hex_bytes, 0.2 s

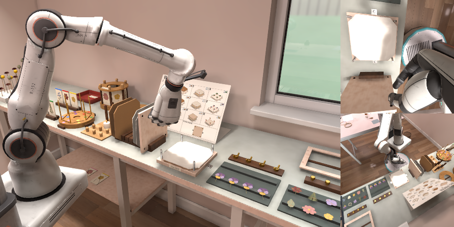R -50 436 1022, -42 47 78, 2 86 -51, 3, tips 22 49 176, 22 84 178, 9 62 104, -14 58 92, -30 56 82. Base. Camera 664, -1 39 92, 100 2 0

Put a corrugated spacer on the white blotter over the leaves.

76B5C79B357F5D1711FB58008008008008008008008008008007F980C7FD7FF80E800800800
